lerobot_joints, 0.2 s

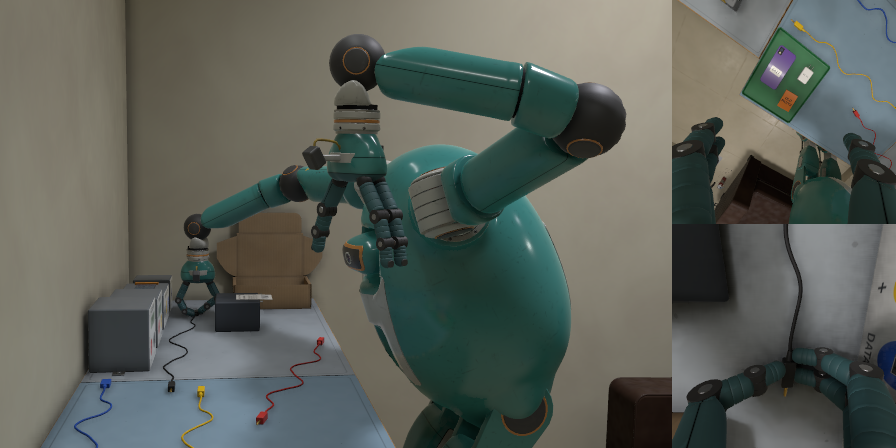R joints 77 84 -87 56 113 -64 -16, 480 -619 766, -1 0 -100, 100 1 -1, 6, tips 0 -7 130, 12 16 136, -12 16 137. L joints 97 135 -60 120 -59 100 -46, 266 471 1091, 0 0 -100, 50 -87 0, 126, tips 0 75 145, 12 -74 147, -12 -74 147. Torso joints 428. Base. Camera 450 1436 1224, -16 -98 -10, -99 16 1
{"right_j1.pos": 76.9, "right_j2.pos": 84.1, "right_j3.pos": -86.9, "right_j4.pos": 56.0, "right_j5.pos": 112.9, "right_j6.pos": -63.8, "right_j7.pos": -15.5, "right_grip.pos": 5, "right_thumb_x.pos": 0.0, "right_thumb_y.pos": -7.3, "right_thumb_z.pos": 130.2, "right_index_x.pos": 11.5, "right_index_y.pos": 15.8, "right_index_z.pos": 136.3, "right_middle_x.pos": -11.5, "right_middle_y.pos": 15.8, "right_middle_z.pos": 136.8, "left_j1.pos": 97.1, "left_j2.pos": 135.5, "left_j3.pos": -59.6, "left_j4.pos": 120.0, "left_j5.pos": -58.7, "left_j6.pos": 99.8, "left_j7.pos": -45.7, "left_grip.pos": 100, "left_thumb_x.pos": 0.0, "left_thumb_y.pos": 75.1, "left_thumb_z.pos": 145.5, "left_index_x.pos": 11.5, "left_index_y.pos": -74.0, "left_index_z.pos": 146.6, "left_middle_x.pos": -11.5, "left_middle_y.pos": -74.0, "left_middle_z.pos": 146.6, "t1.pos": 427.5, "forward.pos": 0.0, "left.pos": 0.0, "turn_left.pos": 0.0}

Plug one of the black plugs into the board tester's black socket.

{"right_j1.pos": 76.5, "right_j2.pos": 83.3, "right_j3.pos": -86.8, "right_j4.pos": 54.8, "right_j5.pos": 113.1, "right_j6.pos": -63.8, "right_j7.pos": -16.0, "right_grip.pos": 32, "right_thumb_x.pos": 0.0, "right_thumb_y.pos": -34.5, "right_thumb_z.pos": 133.1, "right_index_x.pos": 11.5, "right_index_y.pos": 27.7, "right_index_z.pos": 130.0, "right_middle_x.pos": -11.5, "right_middle_y.pos": 27.7, "right_middle_z.pos": 130.0, "left_j1.pos": 97.1, "left_j2.pos": 135.3, "left_j3.pos": -59.5, "left_j4.pos": 119.9, "left_j5.pos": -58.7, "left_j6.pos": 99.8, "left_j7.pos": -45.5, "left_grip.pos": 100, "left_thumb_x.pos": 0.0, "left_thumb_y.pos": 75.1, "left_thumb_z.pos": 145.4, "left_index_x.pos": 11.5, "left_index_y.pos": -74.0, "left_index_z.pos": 146.6, "left_middle_x.pos": -11.5, "left_middle_y.pos": -74.0, "left_middle_z.pos": 146.6, "t1.pos": 427.5, "forward.pos": 0.0, "left.pos": -0.2, "turn_left.pos": 0.0}
